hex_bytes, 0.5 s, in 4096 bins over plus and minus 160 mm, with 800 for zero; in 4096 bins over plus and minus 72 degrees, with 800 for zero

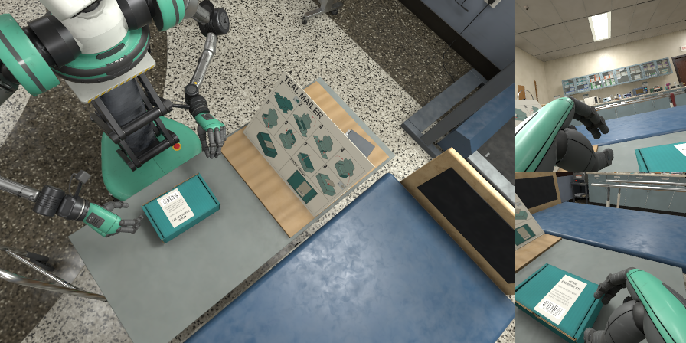R -260 993 252, 41 82 41, 70 1 -71, 43, tips 15 18 124, 24 76 126, 6 76 125, -10 40 66, -22 39 59. L -36 996 459, 15 53 -83, -56 74 37, 21, tips 15 -29 124, 23 -64 125, 6 -65 125, -10 -40 66, -22 -39 60. Base. Camera 1141, 11 92 37, 99 -12 0

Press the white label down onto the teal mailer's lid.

71C7F570E7FC7C38008CE800800800800800800800800800800800800800800800800800800800800800C85800800800800800800800800800800800800800800800800800800
